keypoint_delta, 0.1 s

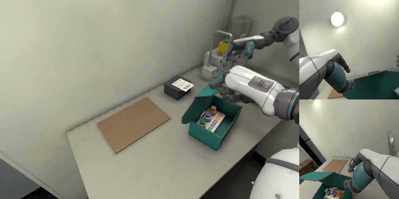R 342 391 641, -53 60 -60, -75 0 66, 17, tips 21 32 153, 23 84 155, 9 54 93. L 194 324 377, -20 78 59, 68 55 -49, 18, tips 21 -31 153, 23 -85 155, 9 -54 93. Base. Camera 1471, -5 67 74, 100 8 0

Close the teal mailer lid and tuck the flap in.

R491503513492496502499495496t500499500i500500500m500501500 L460505484538496508540508505t500501501i500500500m500500500 B500500500
